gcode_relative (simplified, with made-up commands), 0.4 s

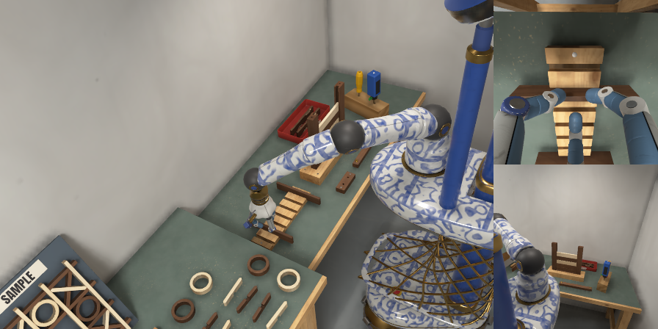R 466 399 67, 1 -8 -100, 87 -50 5, 29, tips 0 -23 147, 20 11 147, -20 11 147. Base. Camera -239 1208 1395, 49 -53 -69, -82 -55 -15

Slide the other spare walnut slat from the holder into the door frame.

G91 G1 X-0.9 Y-0.8 Z-29.4 A0.0 B0.0 C0.0 S20.7
M100 (thumb) 0.0 2.1 -0.2
M100 (index) -1.3 -1.0 0.0
M100 (middle) 2.1 -0.3 -0.2
